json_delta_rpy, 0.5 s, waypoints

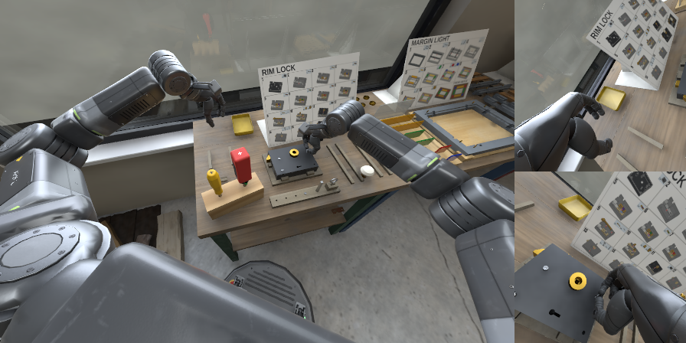R 582 18 59, -12 -5 -99, 82 56 -13, 0, tips 18 36 106, 19 55 108, 6 45 64, -10 42 57, -22 42 52. L 516 354 173, 0 0 -100, -100 -1 0, 46, tips 15 -17 124, 23 -77 125, 6 -77 126, -10 -40 66, -22 -39 59. Base. Head 21 51. Camera 98 30 557, 53 23 -82, 36 -93 -2

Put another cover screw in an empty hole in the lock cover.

{"right": {"position": {"x": 2.7, "y": 0.0, "z": -2.1}, "thumb": {"thumb_x": 0.3, "thumb_y": 3.3, "thumb_z": -1.6}, "index": {"index_x": 0.6, "index_y": -2.5, "index_z": -1.8}, "middle": {"middle_x": 0.0, "middle_y": -0.2, "middle_z": 0.7}, "ring": {"ring_x": -0.2, "ring_y": 0.2, "ring_z": -0.3}, "little": {"little_x": 0.6, "little_y": -0.9, "little_z": 0.7}}, "left": {"position": {"x": -0.1, "y": 0.0, "z": 0.0}, "grip": 0.48, "thumb": {"thumb_x": 0.0, "thumb_y": -0.2, "thumb_z": 0.0}, "index": {"index_x": 0.0, "index_y": -0.1, "index_z": 0.0}, "middle": {"middle_x": 0.0, "middle_y": 0.1, "middle_z": 0.0}, "ring": {"ring_x": 0.0, "ring_y": 0.0, "ring_z": 0.2}, "little": {"little_x": 0.7, "little_y": -0.4, "little_z": -0.6}}, "base": {"forward": 0.0, "left": 0.2, "turn_left": 0.0}}
